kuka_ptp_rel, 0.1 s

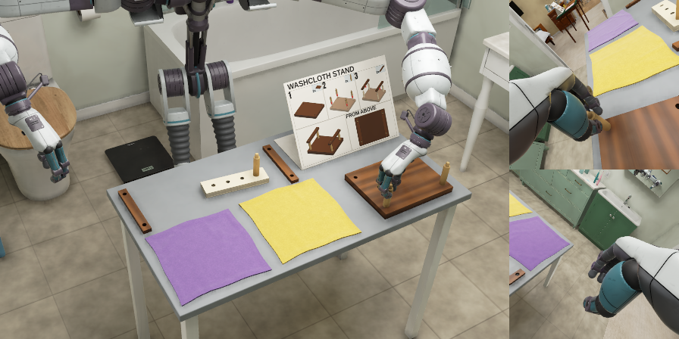R joints 78 94 -64 107 99 -52 -12, 578 -554 1119, 0 1 -100, 92 39 0, 40, tips 21 28 153, 34 88 155, 9 89 154. L joints 93 63 -100 81 125 -49 -70, 698 410 899, 0 0 -100, -38 93 0, 10, tips 21 -42 153, 34 -71 155, 8 -74 155. Torso joints 530. Base. Camera 1981 -495 2221, -72 26 -64, 32 95 2

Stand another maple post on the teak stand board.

L: PTP_REL {A1 -0.23, A2 -0.11, A3 0.06, A4 -0.13, A5 0.02, A6 0.11, A7 -0.12}
L: GRIP(0.0)
